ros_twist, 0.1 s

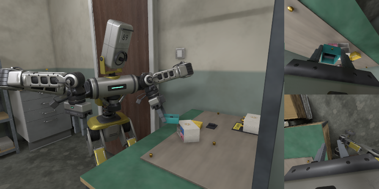R 350 -268 154, 0 0 -100, -89 -45 0, 36. L 383 136 133, 30 30 -91, -71 71 0, 55. Base. Camera 1023 -370 434, -84 50 -21, 51 86 -3

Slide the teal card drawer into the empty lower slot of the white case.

right_twist: {linear: {x: 0.000, y: 0.000, z: 0.000}, angular: {x: 0.00, y: 0.00, z: 0.00}}
right_gripper: {position: 0.036}
left_twist: {linear: {x: 0.000, y: 0.000, z: 0.000}, angular: {x: 0.00, y: 0.00, z: 0.00}}
left_gripper: {position: 0.053}
cmd_vel: {linear: {x: 0.000, y: 0.000}, angular: {z: 0.53}}
